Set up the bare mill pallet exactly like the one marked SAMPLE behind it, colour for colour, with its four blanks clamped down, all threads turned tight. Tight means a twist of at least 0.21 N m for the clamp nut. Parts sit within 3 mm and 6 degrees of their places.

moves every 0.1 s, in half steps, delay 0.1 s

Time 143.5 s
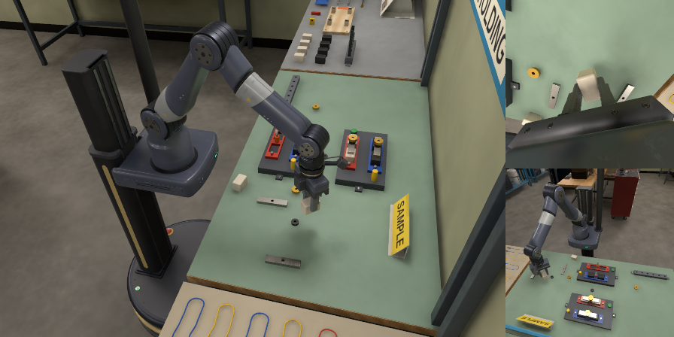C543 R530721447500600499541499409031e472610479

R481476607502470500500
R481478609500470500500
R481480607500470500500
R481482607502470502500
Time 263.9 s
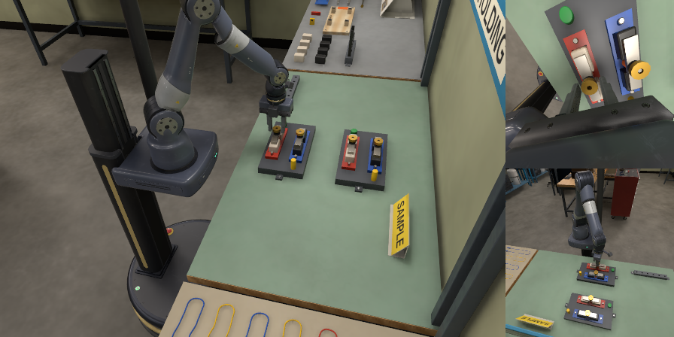C543 R511724539499600500597501476037e461599522

R498498498500392500500
R500498498500390500500
R500500498500392500500
R498500498500392500500
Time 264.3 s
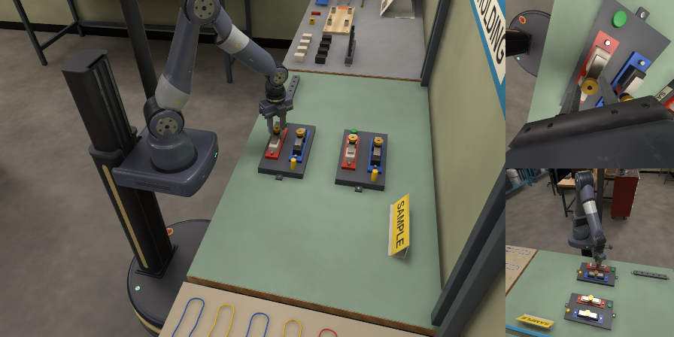C543 R511724539499600499584501555037e461599522

R498498498500392500500
R498498500500392500500
R498498500500392500500
R498500498500390502500
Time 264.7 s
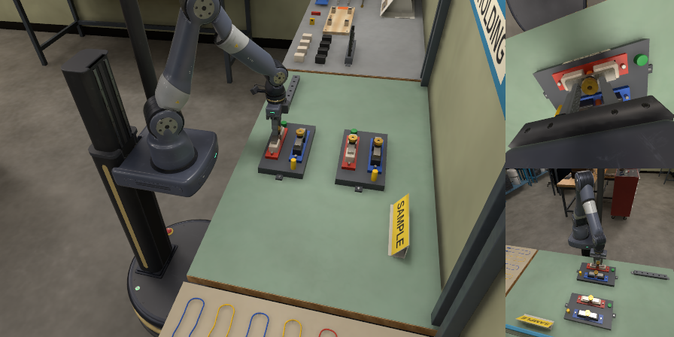C543 R511724539500600500517500599037e461599522

R500500498500392502500
R500500498500394500500
R498498498500392500500
R498498498500390500500
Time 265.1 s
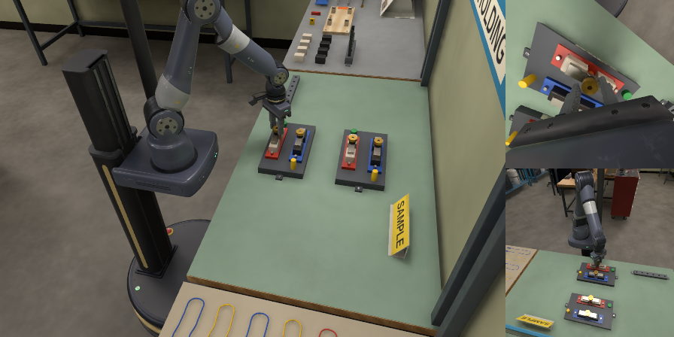C543 R511724539499600500439500579037e461599522

R500498500500392500500
R498498500500394500500
R498500498500390500500
R498500498500392500500
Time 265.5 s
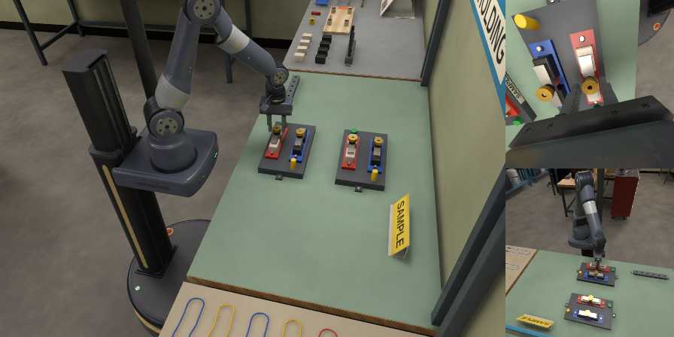C543 R511724539499600500400499509037e461599522

R498498498500394500500
R498498500500394500500
R500500498500392500500
R500500498500392500500
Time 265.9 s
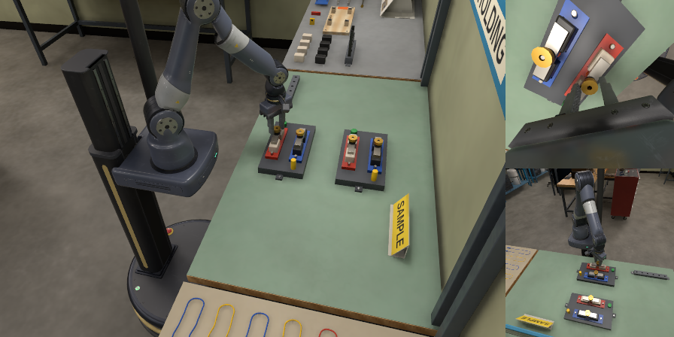C543 R511724539499600500426499433037e461599522

R498498498500392500500
R498498500500400500480
R498498500500436500500
R500500498502478500500
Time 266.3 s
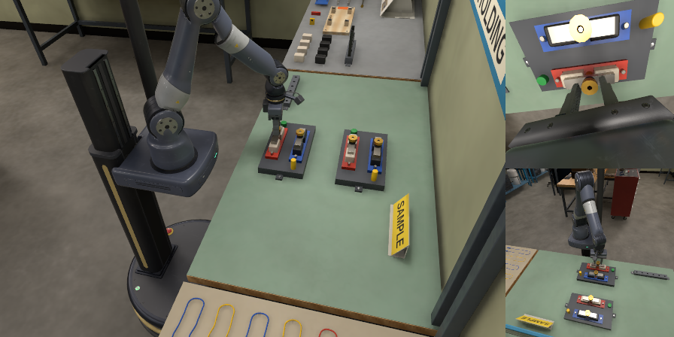C543 R511724539499600499497499400037e461599522

hold
R500500498500508500500
R500500498500548500500
R500500498500588500500
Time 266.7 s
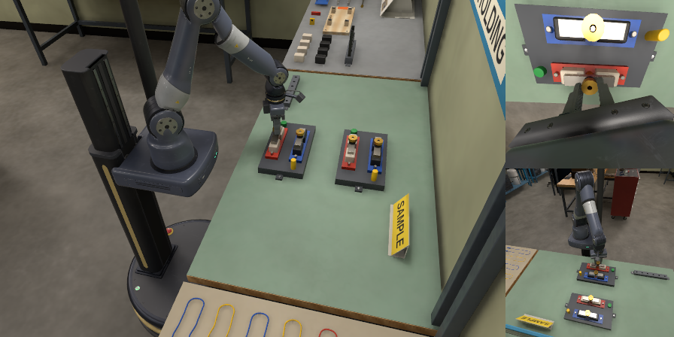C543 R511724539499600500504500400029e461599522

R498500498500606500500
R498500498500606498500
R498500498500606500500
R498500498500610500500
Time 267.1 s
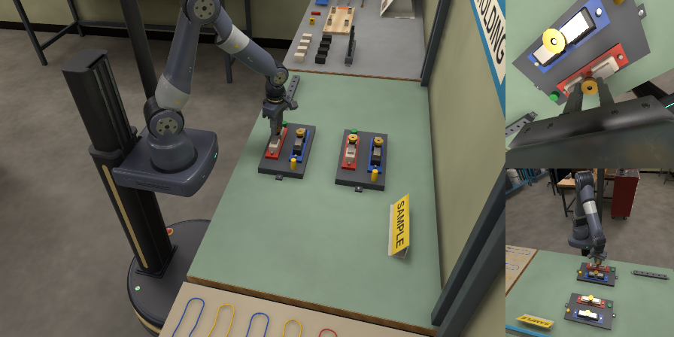C543 R511724539499600500429499429029e461599522

R498500498500608500500
R498500500500610500500
R498500500500610498500
R500500500500608498500
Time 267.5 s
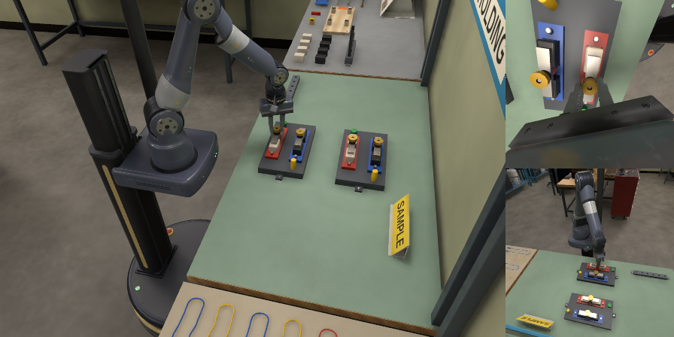C543 R511724539499600500400499494027e461599522

R500498500500608500500
R500498500500610500500
R500498498500606498500
R500498498500608498500
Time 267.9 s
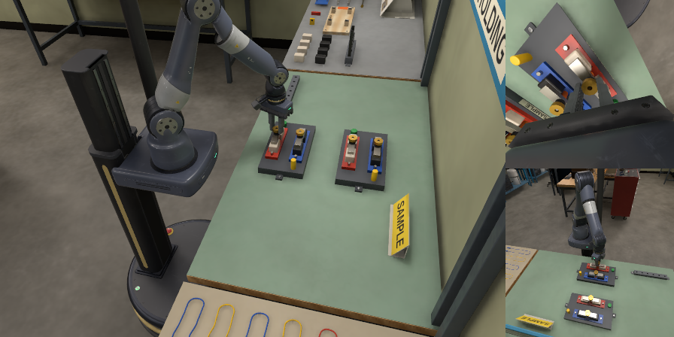C543 R511724539499600500428499569027e461599522

R500498498500608498500
R500498498500608498500
R500498498500606498500
R500498498500608498500
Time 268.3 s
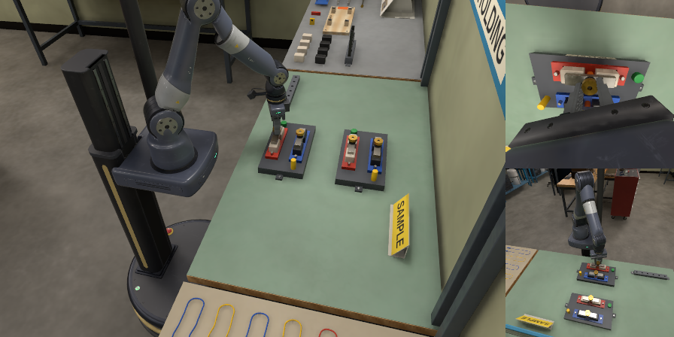C543 R511724539499600500502500600027e461599522

R500498498500610498500
R500498498500608500500
R500498498500608500500
R500498498500610500500
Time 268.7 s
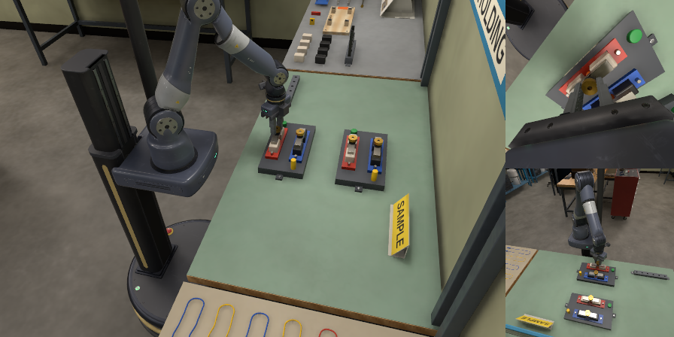C543 R511724539499600500574501567027e461599522

R500498498500608500500
R500498498500608500500
R498498498500610500500
R498498498500610500500
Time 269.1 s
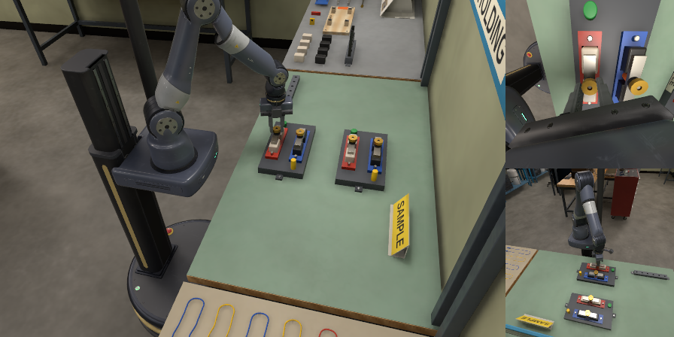C543 R511724539499600500600501491027e461599522

R498498498500610500500
R498498498500600500500
R498498498500564500500
hold
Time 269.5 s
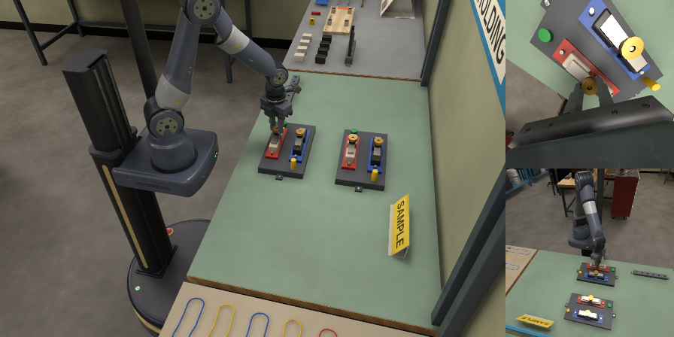C543 R511725539499600500563501422027e461599522

hold
hold
R498498498500500500510
hold
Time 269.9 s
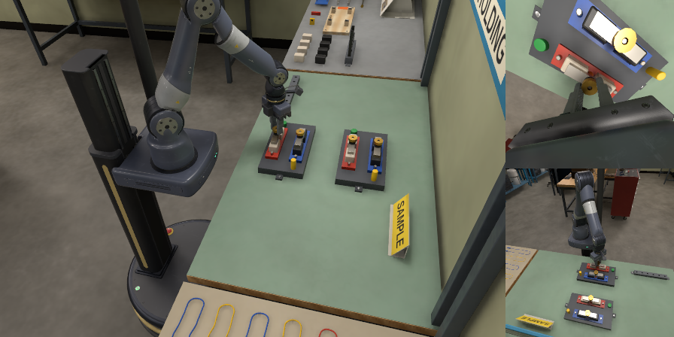C543 R511725539499600500555501417027e461599522

hold
hold
R498500498500476500500
R498500498500432500500
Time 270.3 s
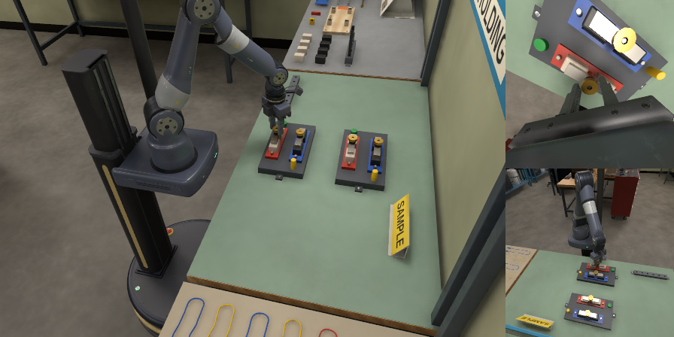C543 R511724539499600500557501418037e461599522

R500500500500402500500
R500498500500394500500
R498498498500390500500
R498498498500392500500
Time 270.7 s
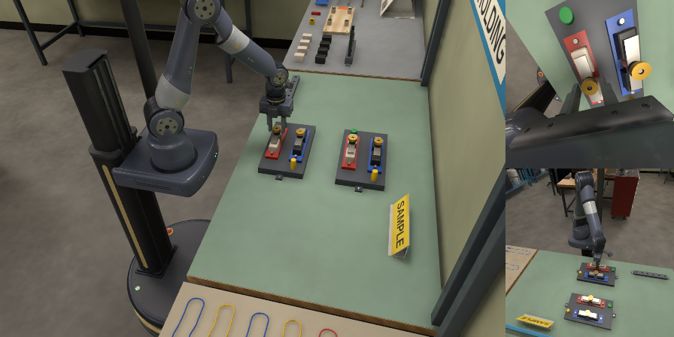C543 R511724539499600500597501477037e461599522

R498500498500392500500
R500500500500392500500
R500498498500394500500
R498498498500392500500
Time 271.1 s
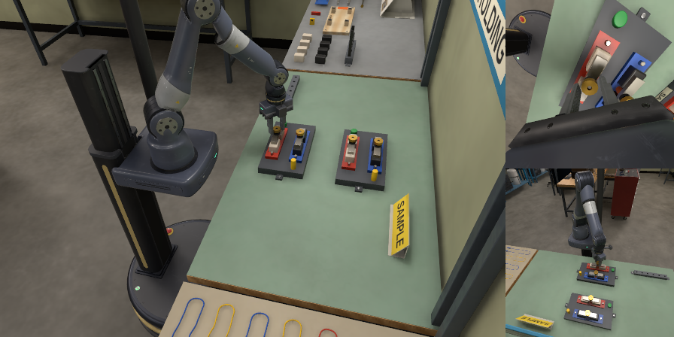C543 R511725539499600500583501555037e461599522

R498500498500392500500
R498500500500392500500
R498498500500392500500
R498498498500394500500
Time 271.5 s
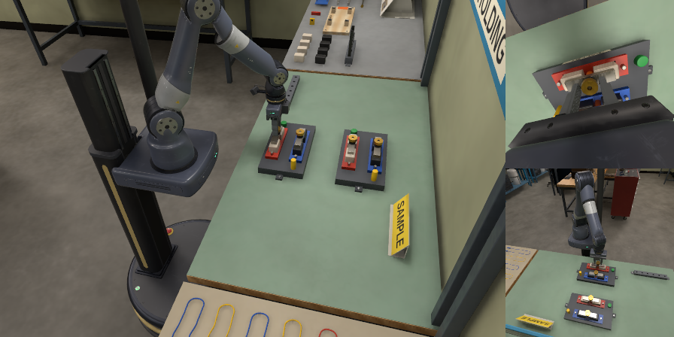C543 R511725539499600500517500599037e461599522

R500498498500390500500
R500500498500392500500
R498500498500394500500
R498500498500392500500
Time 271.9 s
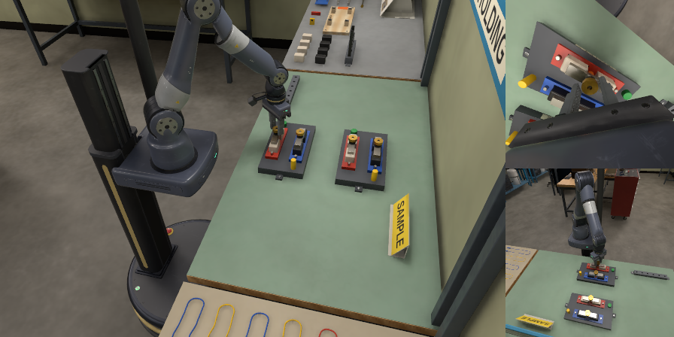C543 R511725539499600500439500579037e461599522

R498498498500392500500
R498498500500390500500
R500498500500392500500
R500500498500390500500
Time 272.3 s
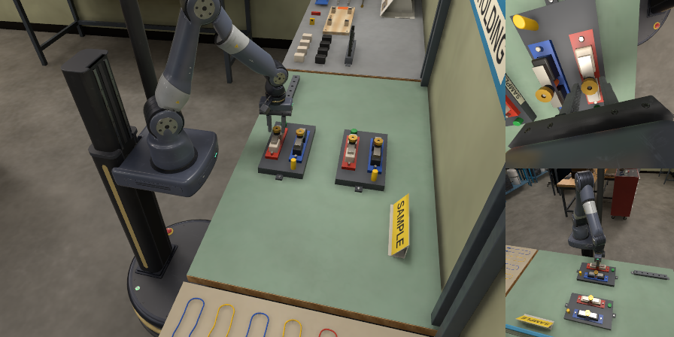C543 R511724539499600500400499509037e461599522

R498500498500390500500
R498498498500390500500
R498498498500394500500
R500498498500392500500
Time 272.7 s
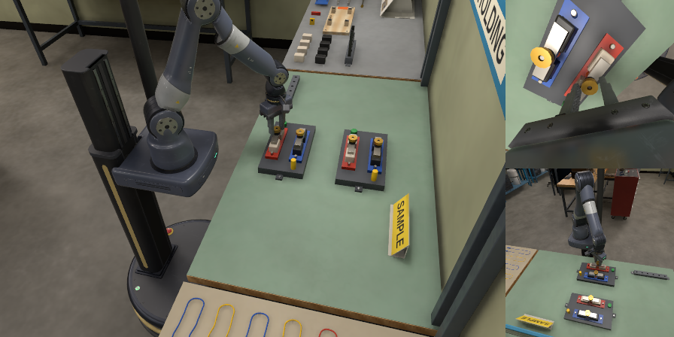C543 R511724539499600500426499433037e461599522

R498500500500392500500
R498500500500392500500
R498498498500418500480
R500498498502460498500
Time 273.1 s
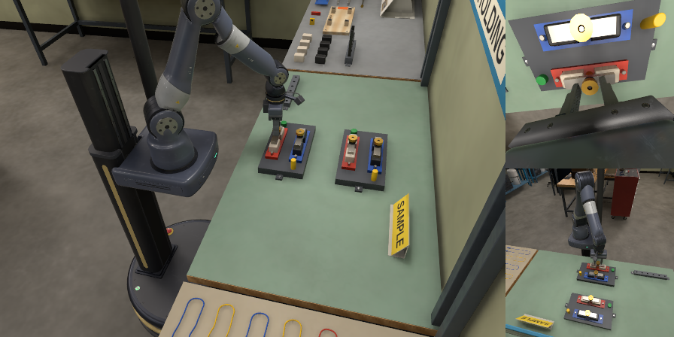C543 R511725539499600499496499400037e461599522

hold
R498500498500500500500
R498500498500524500500
R498500498500568500500
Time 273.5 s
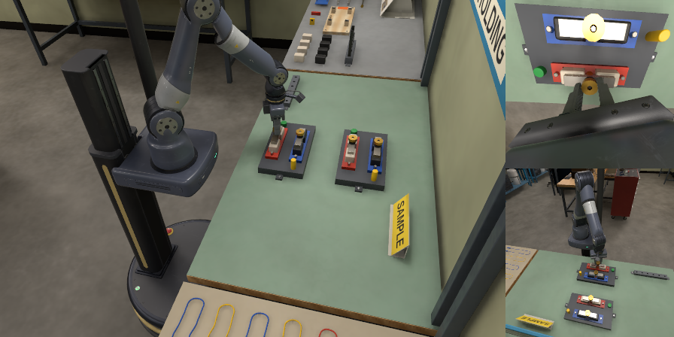C543 R511725539499600500500500400029e461599522

R498500498500596500500
R498500498500604500500
R498500498500604500500
R498500498500604500500
